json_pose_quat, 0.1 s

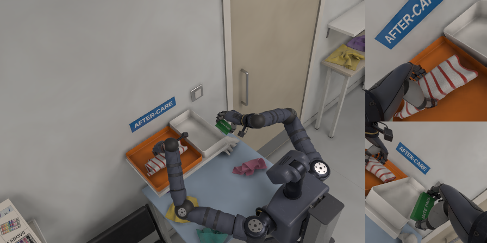R 522 -41 457, 46 10 -88, 87 18 47, 74, tips 15 3 125, 21 91 126, 4 93 126, -12 92 122, -27 89 109. L 651 272 377, 4 0 -100, -100 0 -4, 68, tips 17 -3 124, 21 -87 125, 4 -86 125, -13 -86 122, -28 -82 109. Base. Camera -385 778 1763, 60 -37 -71, -63 -77 -13
{"right": {"position": [0.522, -0.041, 0.457], "rotation": [0.151, 0.611, 0.754, 0.187], "gripper": 0.074, "thumb": [0.015, 0.003, 0.125], "index": [0.021, 0.091, 0.126], "middle": [0.004, 0.093, 0.126], "ring": [-0.012, 0.092, 0.122], "little": [-0.027, 0.089, 0.109]}, "left": {"position": [0.651, 0.272, 0.377], "rotation": [0.012, -0.708, 0.706, -0.015], "gripper": 0.068, "thumb": [0.017, -0.003, 0.124], "index": [0.021, -0.087, 0.125], "middle": [0.004, -0.086, 0.125], "ring": [-0.013, -0.086, 0.122], "little": [-0.028, -0.082, 0.109]}, "base": [0.000, 0.000, 0.000]}

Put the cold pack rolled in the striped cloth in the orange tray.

{"right": {"gripper": 0.059, "thumb": [0.015, 0.030, 0.123], "index": [0.020, 0.074, 0.126], "middle": [0.004, 0.086, 0.125], "ring": [-0.012, 0.087, 0.122], "little": [-0.028, 0.090, 0.109]}, "left": {"position": [0.644, 0.272, 0.365], "rotation": [0.009, -0.708, 0.706, -0.011], "gripper": 0.053, "thumb": [0.018, -0.045, 0.117], "index": [0.020, -0.066, 0.124], "middle": [0.004, -0.074, 0.123], "ring": [-0.013, -0.081, 0.121]}}
